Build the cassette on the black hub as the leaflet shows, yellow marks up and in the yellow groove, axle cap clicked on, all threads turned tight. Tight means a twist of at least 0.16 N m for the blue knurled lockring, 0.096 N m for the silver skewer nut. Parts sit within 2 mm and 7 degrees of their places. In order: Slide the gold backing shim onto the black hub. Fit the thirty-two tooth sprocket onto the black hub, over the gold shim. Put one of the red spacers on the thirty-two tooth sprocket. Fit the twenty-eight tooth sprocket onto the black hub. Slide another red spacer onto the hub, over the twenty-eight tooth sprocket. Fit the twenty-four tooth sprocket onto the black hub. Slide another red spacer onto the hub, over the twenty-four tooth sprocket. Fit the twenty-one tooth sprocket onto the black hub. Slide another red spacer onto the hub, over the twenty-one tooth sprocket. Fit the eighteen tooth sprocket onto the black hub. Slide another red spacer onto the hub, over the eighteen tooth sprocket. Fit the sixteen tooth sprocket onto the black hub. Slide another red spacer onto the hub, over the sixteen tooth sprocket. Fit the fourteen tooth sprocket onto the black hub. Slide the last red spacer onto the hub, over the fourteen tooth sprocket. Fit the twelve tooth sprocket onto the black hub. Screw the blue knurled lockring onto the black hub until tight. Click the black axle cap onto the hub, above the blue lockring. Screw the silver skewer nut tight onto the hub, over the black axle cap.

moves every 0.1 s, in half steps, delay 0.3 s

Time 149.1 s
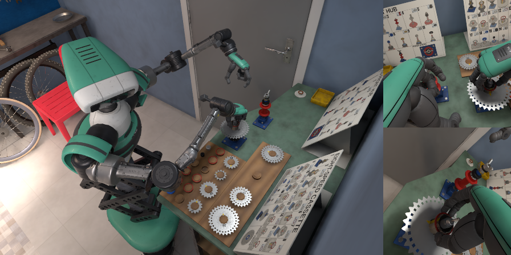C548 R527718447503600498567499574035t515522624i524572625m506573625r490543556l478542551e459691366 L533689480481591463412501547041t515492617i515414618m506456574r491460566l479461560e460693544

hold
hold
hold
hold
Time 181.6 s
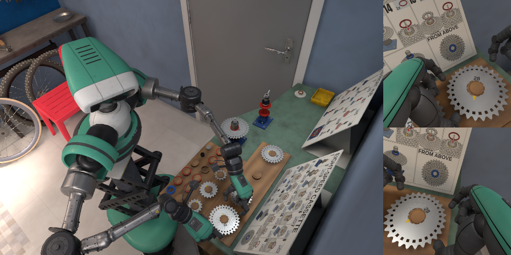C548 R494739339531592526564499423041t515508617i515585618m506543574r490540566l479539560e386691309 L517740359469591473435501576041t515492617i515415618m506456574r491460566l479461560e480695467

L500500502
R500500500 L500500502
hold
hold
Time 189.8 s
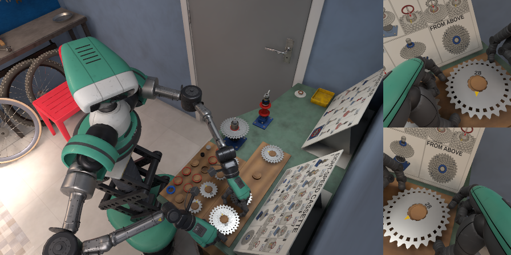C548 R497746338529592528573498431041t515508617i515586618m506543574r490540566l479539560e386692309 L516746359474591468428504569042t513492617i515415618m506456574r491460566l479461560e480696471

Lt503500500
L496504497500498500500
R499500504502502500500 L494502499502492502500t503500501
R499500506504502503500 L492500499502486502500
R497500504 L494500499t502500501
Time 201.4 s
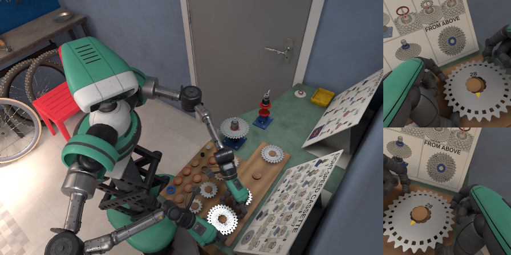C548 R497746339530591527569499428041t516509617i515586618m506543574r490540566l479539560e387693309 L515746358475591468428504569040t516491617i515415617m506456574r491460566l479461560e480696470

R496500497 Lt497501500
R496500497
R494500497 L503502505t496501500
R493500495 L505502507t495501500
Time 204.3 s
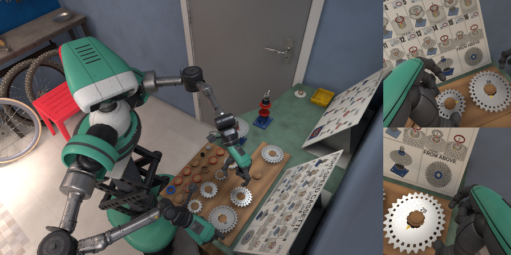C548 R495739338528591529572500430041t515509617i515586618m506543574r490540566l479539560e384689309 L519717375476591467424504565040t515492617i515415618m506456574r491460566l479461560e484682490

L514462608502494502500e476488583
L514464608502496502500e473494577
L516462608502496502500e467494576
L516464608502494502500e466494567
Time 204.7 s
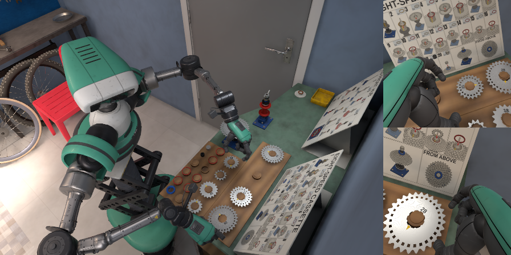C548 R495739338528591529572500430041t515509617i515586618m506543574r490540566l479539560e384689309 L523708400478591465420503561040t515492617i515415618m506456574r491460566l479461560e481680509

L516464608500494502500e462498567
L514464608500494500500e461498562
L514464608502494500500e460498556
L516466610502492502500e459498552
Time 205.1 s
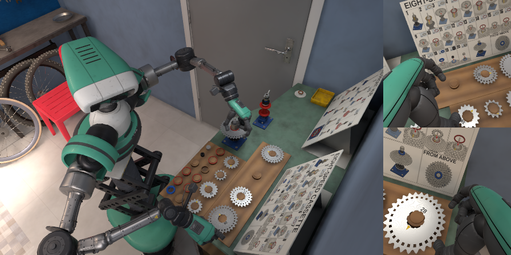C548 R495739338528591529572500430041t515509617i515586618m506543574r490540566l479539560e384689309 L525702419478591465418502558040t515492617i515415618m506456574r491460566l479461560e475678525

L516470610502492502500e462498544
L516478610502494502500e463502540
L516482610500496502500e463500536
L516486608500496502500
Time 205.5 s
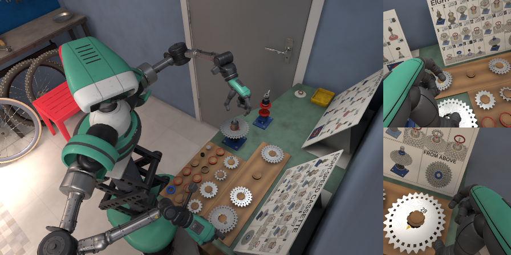C548 R495739338528591529572500430041t515509617i515586618m506543574r490540566l479539560e384689309 L529694441479591464416502553040t515492617i515415618m506456574r491460566l479461560e467678537

L513492602502496500500
L511496579502496500500
L509498554
L504500525500498500500
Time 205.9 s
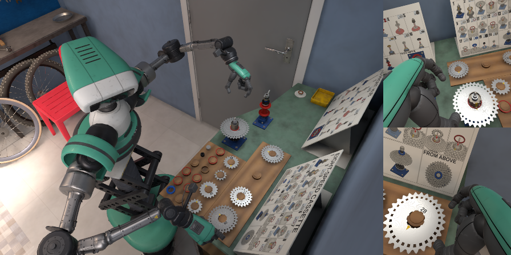C548 R495739338528591529572500430041t515509617i515586618m506543574r490540566l479539560e384689309 L532690464480591463413501550040t515492617i515415618m506456574r491460566l479461560e459678545

L503500509
L500498500
hold
hold
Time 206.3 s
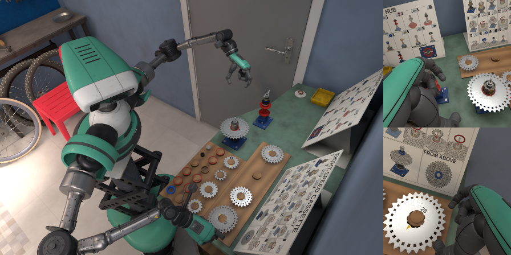C548 R495739338528591529571500430041t515509617i515586618m506543574r490540566l479539560e384689309 L534689479481591462412501547040t515492617i515415618m506456574r491460566l479461560e455679548

hold
R500494500t500496505i500502507
R500490500t499489507i500510507
Rt499485506i500515505
Rt500485502i501515500
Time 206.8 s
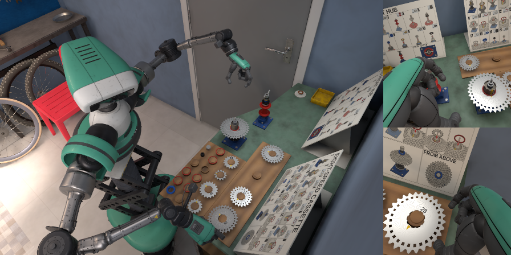C548 R495739338528591529571500430041t515509617i515586618m506543574r490540566l479539560e384689309 L534689480481591462412501547040t515492617i515415618m506456574r491460566l479461560e455679548

Rt503491500
Rt501495499
hold
hold
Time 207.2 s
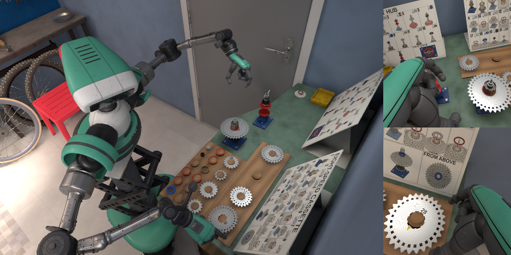C548 R495738338528591529572500430065t514493624i515602625m506543574r490540566l479539560e384689309 L534689480481591462412501547040t515492617i515415618m506456574r491460566l479461560e455679548

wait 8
R502488502495500503500t500502501i500497501
R503478507490498509500t499508501i499495501
R509478520483498515500t499506501e548518502
R513486531481498519500t500506501i500497500e568524505
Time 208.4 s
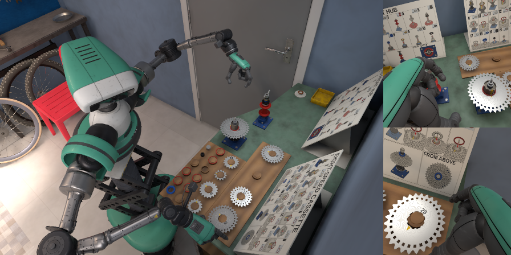C548 R495738338528591529572500430071t516488623i516604624m506543574r490540566l479539560e384689309 L534689480481591462412501547040t515492617i515415618m506456574r491460566l479461560e455679548

R519490544476498520500
R522496552476498522500
R522498552476498520500
R518500548481498519500t500501499
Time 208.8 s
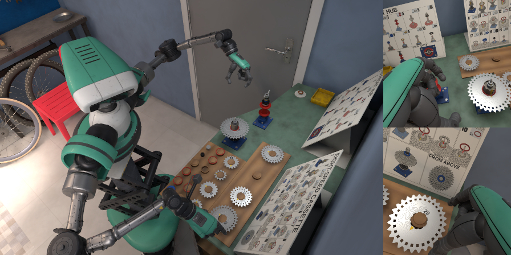C548 R496734340521595522572500431061t515494624i515596627m506543574r490540566l479539560e393692309 L534689479481591462412501547040t515492617i515415618m506456574r491460566l479461560e455679548

R513502533485500516500
R507504519488500510500t500506501i499500500m500500499r500500499l500500499
Rt499500500i500507498m500500501r500500499l499500500
R500500502i500504498m500500501r500500501l500500501
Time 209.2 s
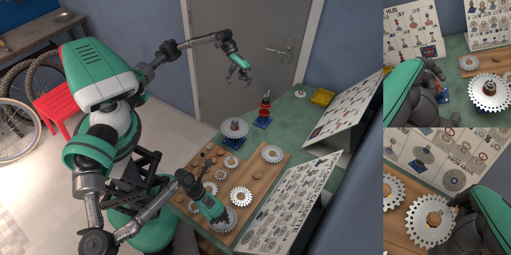C548 R500734350505600505573500432057t515497625i515593627m506543574r490540566l479539560e411698314 L534689480481591462412501547040t515492617i515415618m506456574r491460566l479461560e455679548

Rm500500501r500500501l500500501
Ri500502499l501500500
Ri500504498
hold
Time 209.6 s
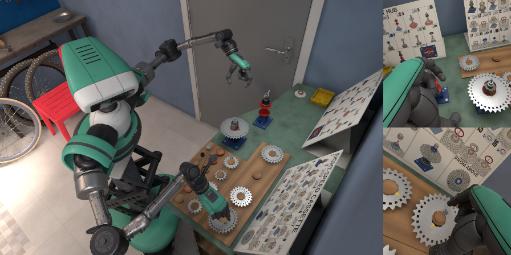C548 R501734353500600500573500432054t515500625i515595627m506543574r490540565l478539559e417699316 L534689480481591462412501547040t515492617i515415618m506456574r491460566l479461560e455679548

Rt501504500i500504499m500500499
Rt501517501i500491501m500500497r500500497l500500498
Rt501529500i501478501l500500497
Rt500494500i500508498m500500501r500500501l500500501
Rt499485499i499517497r500500502l500500502
Rt500485499i499514497
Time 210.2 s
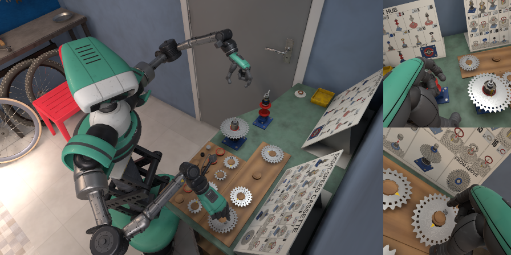C548 R501734353500600500573500432049t515503625i515591628m506543574r490540566l479539559e417699316 L534689480481591462412501547040t515492617i515415618m506456574r491460566l479461560e455679548

Rt500513498i499490498
Rt500512499i499491499
R500502502498500500500t500502499i500499498
R497508504493500493500t500489500i501510499
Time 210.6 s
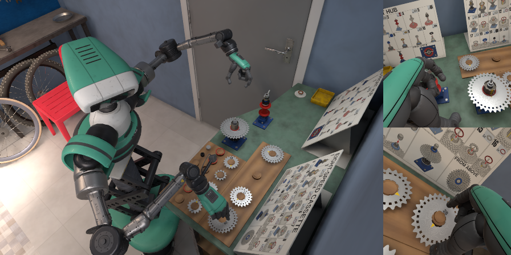C548 R501734353500600500573500432052t515501625i515593627m506543574r490540566l479539560e417699316 L534689480481591462412501547040t515492617i515415618m506456574r491460566l479461560e455679548

R495512505491500490500t500486500i501513499
R495512505491500490500t500490500
R497510504495500493500
R498510502
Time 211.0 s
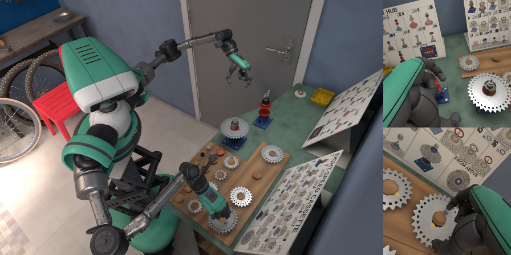C548 R501735353502600498573497432042t515508624i515587625m506543574r490540566l479539560e416700316 L534689480481591462412501547040t515492617i515415618m506456574r491460566l479461560e455679548

R498510500
R500510498
R500510500
R500510500
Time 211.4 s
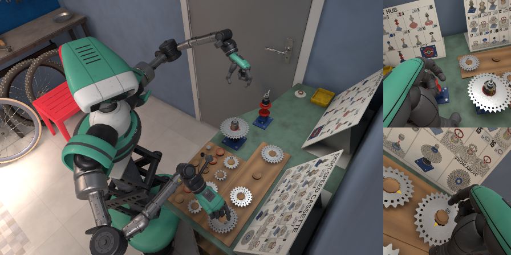C548 R500738353507600494573491432057t515498624i515596625m506543574r490540566l479539560e415701316 L534689480481591462412501547040t515492617i515415618m506456574r491460566l479461560e455679548

R500508500
R500508500
R500506498
R502502498
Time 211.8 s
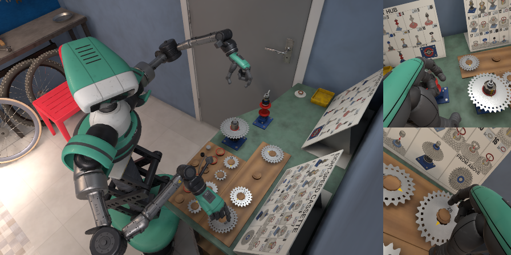C548 R500740353507600494573491432057t515498624i515596625m506543574r490540566l479539560e415702316 L534689480481591462412501547040t515492617i515415618m506456574r491460566l479461560e455679548

R503500496
R505498497
R505498495
R505498497
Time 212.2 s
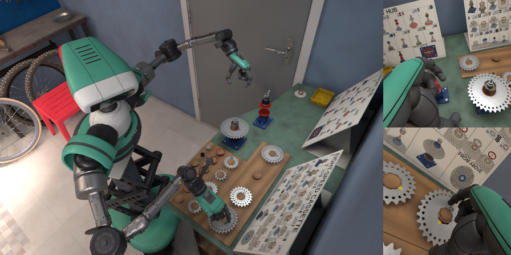C548 R500741353507600494573491432057t515498624i515596625m506543574r490540566l479539560e415702316 L534689480481591462412501547040t515492617i515415618m506456574r491460566l479461560e455679548

R503500496
R503500496
R503498496
R502496498
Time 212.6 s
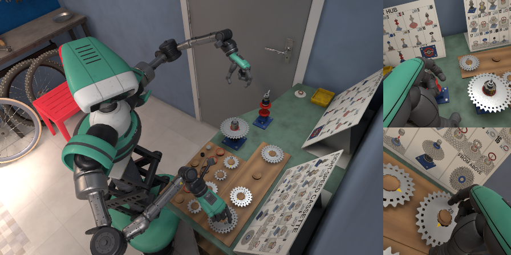C548 R501741352507600494573491432057t515498624i515596625m506543574r490540566l479539560e415702316 L534689480481591462412501547040t515492617i515415618m506456574r491460566l479461560e455679548

R500492500
R498490502
R496486501
R495480503
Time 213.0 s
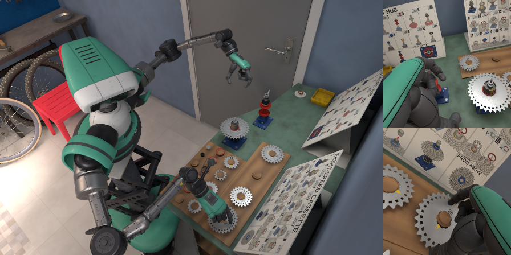C548 R502741352507600494573491432057t515498624i515596625m506543574r490540566l479539560e415702316 L534689480481591462412501547040t515492617i515415618m506456574r491460566l479461560e455679548

R495474503
R495472505
R497474504
Re504488499
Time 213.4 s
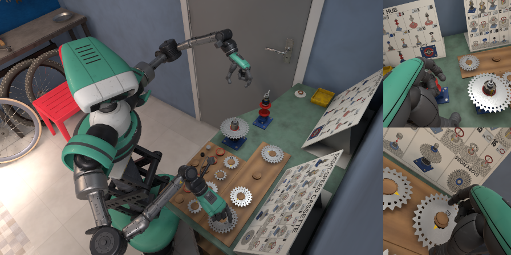C548 R501738352507600494573491432057t515498624i515596625m506543574r490540566l479539560e415701316 L534689480481591462412501547040t515492617i515415618m506456574r491460566l479461560e455679548

R498496500
hold
hold
R500502500503500505500
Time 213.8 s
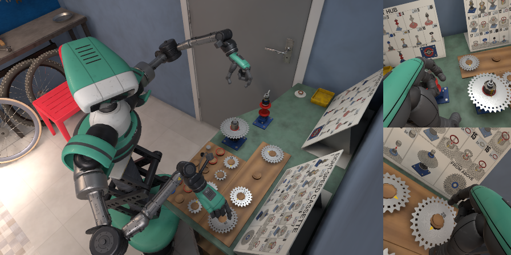C548 R501733353507600494573491432057t515498624i515596625m506543574r490540566l479539560e416700316 L534689480481591462412501547040t515492617i515415618m506456574r491460566l479461560e455679548

R500506500507498509500
R500506498509498510500
R498506498509498508500
R498502498505500505500
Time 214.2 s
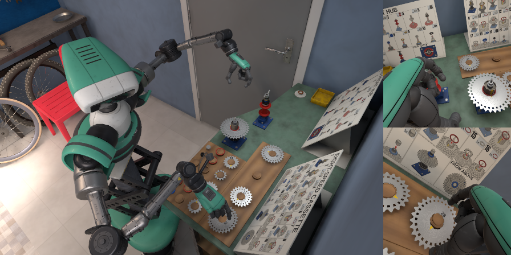C548 R501733353507600494573491432057t515498624i515596625m506543574r490540566l479539560e416699316 L534689480481591462412501547040t515492617i515415618m506456574r491460566l479461560e455679548

hold
hold
hold
R500510500495500495500
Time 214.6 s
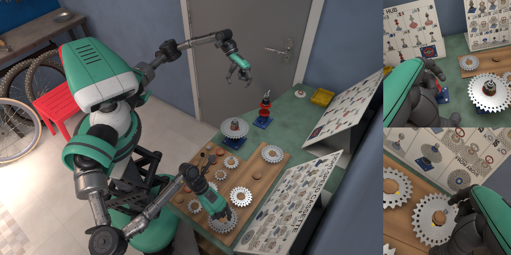C548 R500735353500600500574500433057t515498624i515596625m506543574r490540566l479539560e416699316 L534689479481591462412501547040t515492617i515415618m506456574r491460566l479461560e455679548

R500518500491500490500
R500518500493500491500
R500512500497500495500
R500510500
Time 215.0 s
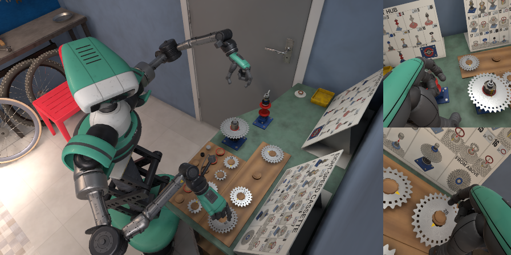C548 R500735353501600499574499432057t515498624i515596625m506543574r490540566l479539560e416699316 L534689480481591462412501547040t515492617i515415618m506456574r491460566l479461560e455679548

R500510502498500500500
R500510500
R500508500
R500508500
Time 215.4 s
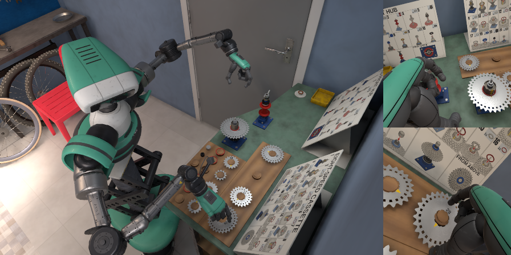C548 R501739352505600496574493433057t515498624i515596625m506543574r490540566l479539560e415701316 L534689480481591462412501547040t515492617i515415618m506456574r491460566l479461560e455679548

R500508500
R500508500
R500506498
R502504498
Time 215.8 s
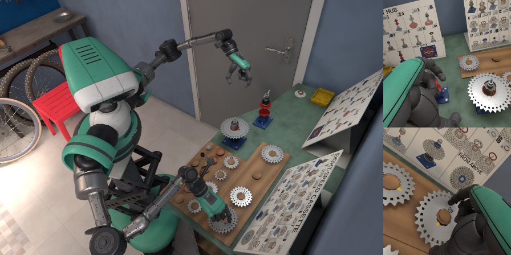C548 R501741352505600495574493433057t515498624i515596625m506543574r490540566l479539560e415701316 L534689480481591462412501547040t515492617i515415618m506456574r491460566l479461560e455679548

R503500496
R503500496
R503498494
R505500495
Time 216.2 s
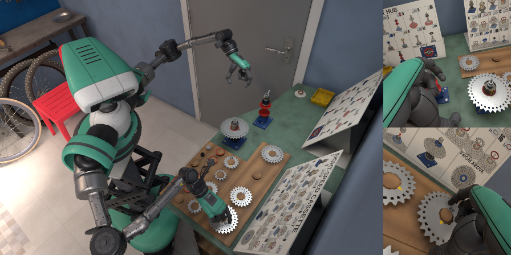C548 R501742352505600495574493433057t515498624i515596625m506543574r490540566l479539560e415702316 L534689480481591462412501547040t515492617i515415618m506456574r491460566l479461560e455679548

R505500497
R504500499
R503498496
R502496498
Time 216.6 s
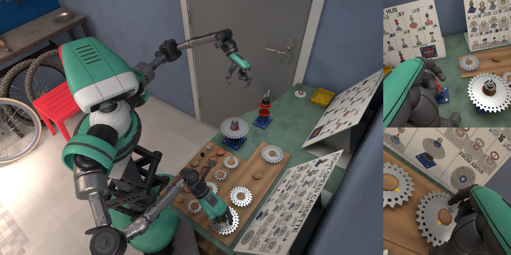C548 R502742351505600495573493432057t515498624i515596625m506543574r490540566l479539560e415702316 L534689480481591462412501547040t515492617i515415618m506456574r491460566l479461560e455679548

R500492500
R498488502
R496486501
R495480503
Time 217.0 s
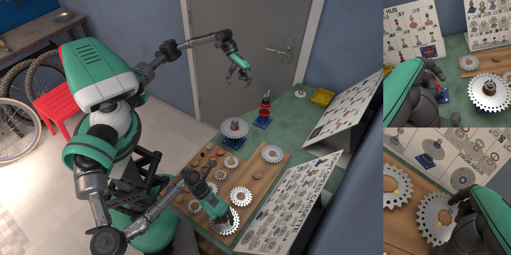C548 R503742351505600495574493433057t515498624i515596625m506543574r490540566l479539560e415702316 L534689480481591462412501547040t515492617i515415618m506456574r491460566l479461560e455679548

R495474503
R495472503
R495474503
R498484502
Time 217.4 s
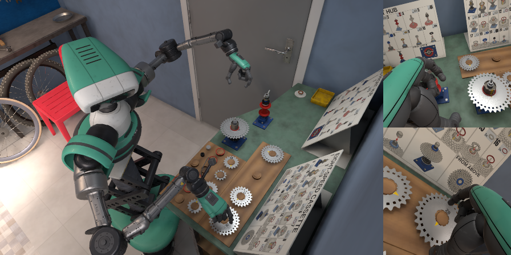C548 R502738351505600495573493433057t515498624i515596625m506543574r490540566l479539560e415701316 L534689480481591462412501547040t515492617i515415618m506456574r491460566l479461560e455679548

hold
hold
hold
Rt500499500i500501500
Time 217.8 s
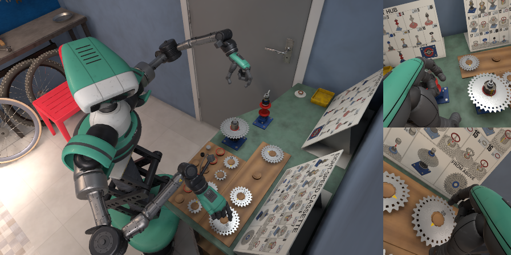C548 R501734352505600495573493433057t515498624i515596625m506543574r490540566l479539560e416700316 L534689480481591462412501547040t515492617i515415618m506456574r491460566l479461560e455679548

Rt500496500i500504500
Rt500493499i500507499
Rt500492499i500508499
Rt500494499
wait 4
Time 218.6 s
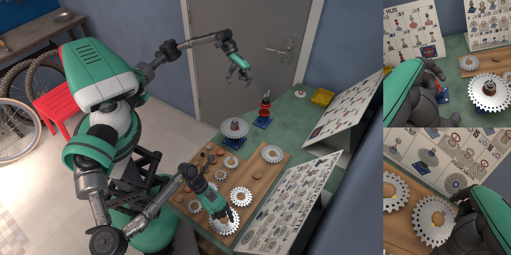C548 R501734352505600495574493433072t515488623i515606624m506543574r490540566l479539560e416700316 L534689480481591462412501547040t515492617i515415618m506456574r491460566l479461560e455679548

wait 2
R498500498502500498500t500502501i500492502 L496500475500502500500
R497500495505502497500t500507501i500486502 L492502448500504500500
R495502491505502497500t500511501i500484497 L488504417502506500500e526492478
R495502491505502497500t500513501i500488494 L487508398500506500500e534488469
R495502491507502495500i500496496 L484512388500506500500
R495500491507502493500t500505499i500498496 L484518388500506500500
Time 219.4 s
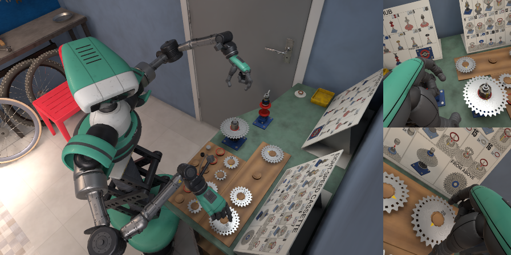C548 R501734351506600496573493432066t515490624i515598625m506543574r490540566l479539560e415700316 L534689475481591463412501548040t515492617i515415618m506456574r491460566l479461560e457679547

R492506488507502495500t500501497 L484528388500508500500
R492504487509504493500t500502497 L484530390500512500500e540500452
R494504487509504493500t500504494 L484534390500512500500e539500448
R492504487509502493500t500505499i500497500 L486536392498510498500e540504442
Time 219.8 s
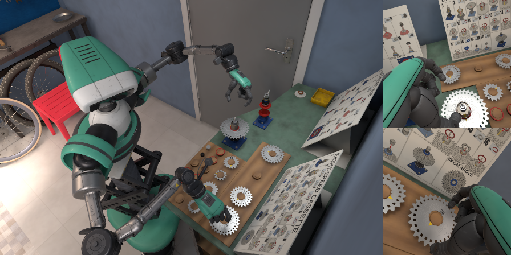C548 R500735350510599501572493431046t515503625i515586619m506543574r490540566l479539560e411699314 L530692450478591464415500553040t515492617i515415618m506456574r491460566l479461560e464678540

R492502485510502491500t500507501i500492499m500500498r500500498l500500498 L486538392498508498500e536508441
R490506484512504492500t500500498i500501500m501500500r500501500l501500500 L485542394500508500500e535508435
R492504485512504492500t499499496m500500501r500500501 L485538394500508500500e532506432
R492504485509504493500t500497496m500500501r500500501l500500501 L485540394500508500500e528508428
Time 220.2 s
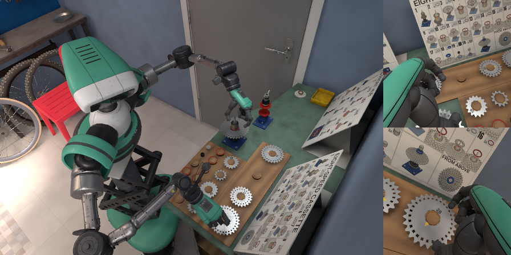C548 R499736347515599507570495429041t515508621i515584618m506543574r490540566l479539560e405698312 L527699427476591466420501560040t515492617i515415618m506456574r491460566l479461560e473678528

R492506487509502493500t500499497 L485540394498508498500e527510421
R492504487509502493500 L488540392498508498500e522512417
R490506486509504493500t500500499 L486542392500508500500e517514412
R492502487509504493500 L486540392500508500500e512512407
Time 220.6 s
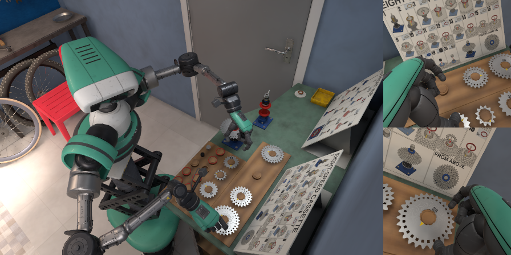C548 R498737344521597514568496427041t515508618i515585618m506543575r490540566l479539560e399696311 L524708405473591468424500564040t515492617i515415618m506456574r491460566l479461560e480680514

R492506488509502493500 L485540394498508498500
R494504489509502493500 L487540394498508498500
R496502489507502493500 L488546401500508500500
R495502491505502495500 L489554411500508500500
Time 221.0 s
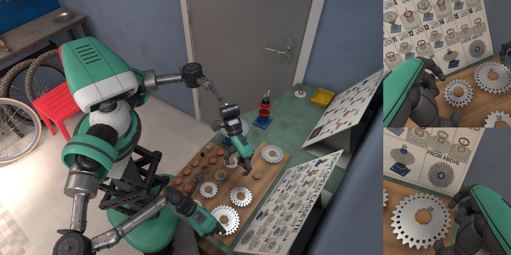C548 R496738342525595519566498425041t515508617i515586618m506544575r490540566l478539560e393694310 L521716383472591470428500569040t515492617i515415618m506456574r491460566l479461560e484682495

R495502493505502497500 L493568432498508498500
R497502495505502497500 L496576453498506498500
R497500495 L500568476e489528470
R497500495502500498500 L501550492500502498500
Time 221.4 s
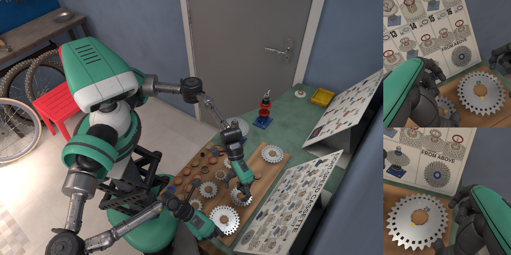C548 R495739340530593523565498424041t515508617i515586618m506544575r490540566l478539560e389692309 L518727363469591473433500574040t515492617i515415618m506456574r491460566l479461560e482687474

R498500498502500498500 L504526501
L500510500
hold
L500500502
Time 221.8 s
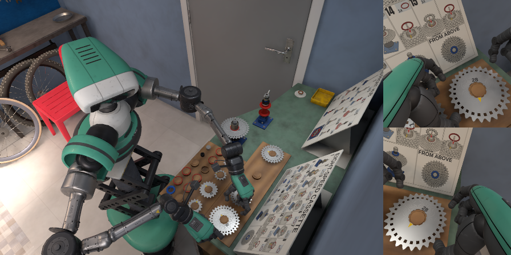C548 R495739339531591525564499424041t515508617i515586618m506544575r490540566l478539560e387691309 L518739359470592474435500576040t515492617i515415618m506456574r491460566l479461560e479693466

R500502500 L500502502
R498514500498502498500 L500514500498500500500
R498526498496502497500 L498526498
R498528500496500497500 L498528498
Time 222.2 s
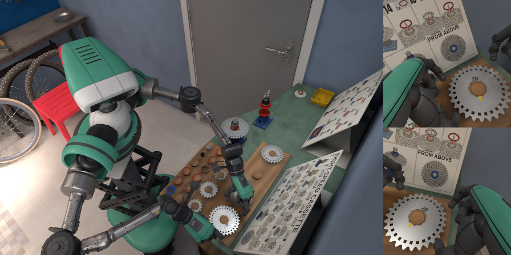C548 R495739339532591526564499423041t515508617i515586618m506544575r490540566l478539560e386690309 L518740358470592474435501576040t515492617i515415618m506456574r491460566l479461560e479694466

R500522500 L499522496
R502516502498500498500 L498516498498498500500
R504512503 L496510497
R505506505 L494504497
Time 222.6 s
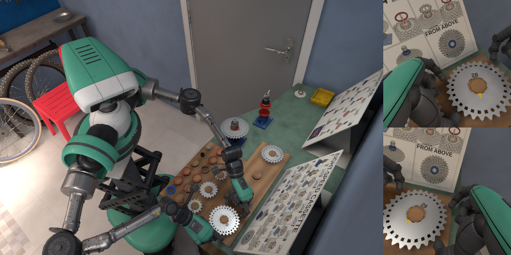C548 R495744338533591524564497423041t515508617i515586618m506544575r490540566l478539560e386691309 L518745358470591473435501576040t515492617i515415618m506456574r491460566l479461560e479697466

R505502507 L493504495
R505502505
Li500500501
hold
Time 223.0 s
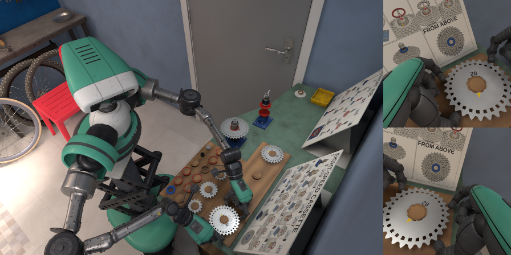C548 R496746339534591523564496423041t514509616i515586618m506544575r490540566l478539560e387692309 L517746358470591472435502576040t514491617i515415618m506456574r491460566l479461560e478698466

Rt502500501 L498504498500500498500t502501500
hold
Rt502499501
hold
